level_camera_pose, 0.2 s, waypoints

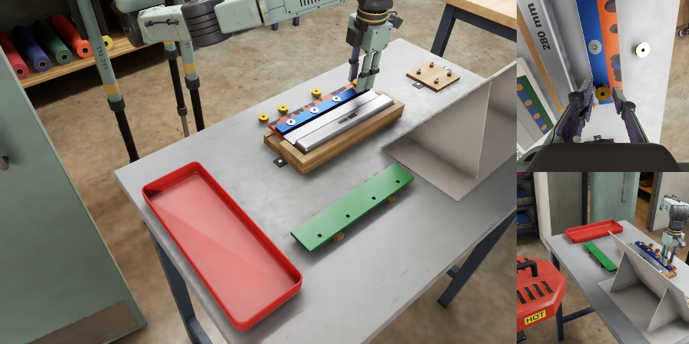R 232 529 803, 0 100 0, -46 0 89, 33. Base. Camera 603, -1 73 69, 100 1 0
R558632451500600500454500589033 B500500500

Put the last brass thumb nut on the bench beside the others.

R558632451500600500454500589015
